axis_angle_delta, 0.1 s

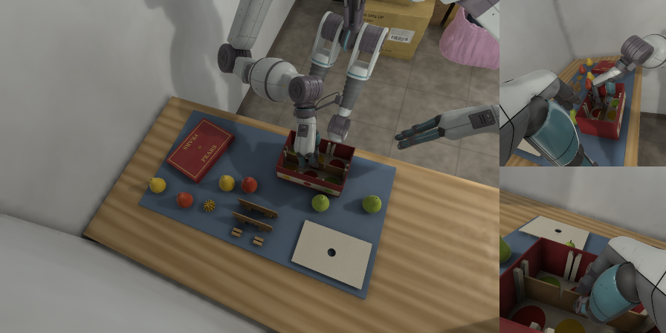R 502 151 72, 3 32 -95, 99 15 8, 0, tips 21 48 153, 29 65 155, 5 66 154. L 385 401 274, -9 -33 -94, -72 67 -17, 119, tips 21 14 152, 30 -130 154, 6 -130 154. Base. Camera 930 300 965, -30 -34 -89, -55 83 -13

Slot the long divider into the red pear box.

right position: 0.0 0.0 -0.3; rotation: 0.51 -0.54 -0.66 0.1; thumb: 0.2 2.0 -0.7; index: 0.0 -1.4 -0.6; middle: 0.0 -0.5 -0.2
left position: 0.0 0.0 0.0; thumb: 0.0 0.0 0.0; index: 0.0 0.0 0.0; middle: 0.0 0.0 0.0
base: 0.0 0.0 0.0
